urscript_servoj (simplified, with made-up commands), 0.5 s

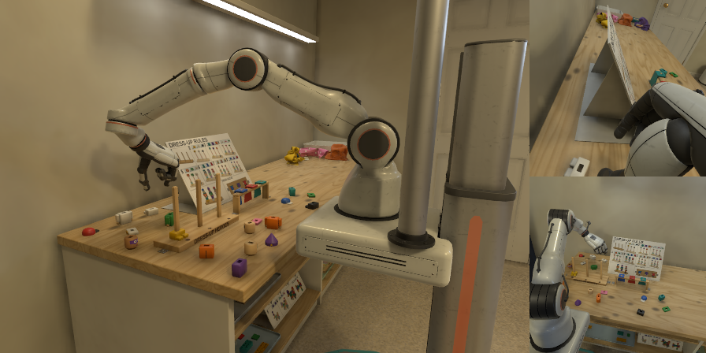R joints -15 54 61 -73 94 118, 796 13 128, 33 -16 -93, -33 -94 4, 32, tips 21 29 176, 22 104 178, 9 62 105, -14 57 93, -31 56 85. Torso joints 491. Base. Camera -113 870 415, 47 -86 -21, -88 -48 0
servoj([-0.2672, 0.9444, 1.0637, -1.2708, 1.6369, 2.0581])
rq_move(195)
set_thumb([0.021, 0.029, 0.176])
set_index([0.022, 0.104, 0.178])
set_middle([0.009, 0.062, 0.105])
set_ring([-0.014, 0.057, 0.093])
set_little([-0.031, 0.056, 0.085])
set_torso([0.491])
set_base([0.000, 0.000, 0.0000])

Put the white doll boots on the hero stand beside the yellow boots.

servoj([-0.2625, 1.0489, 1.0611, -1.2509, 1.4394, 2.2597])
rq_move(194)
set_middle([0.009, 0.061, 0.105])
set_ring([-0.014, 0.057, 0.094])
set_little([-0.030, 0.056, 0.084])
set_base([0.000, 0.000, -0.0004])
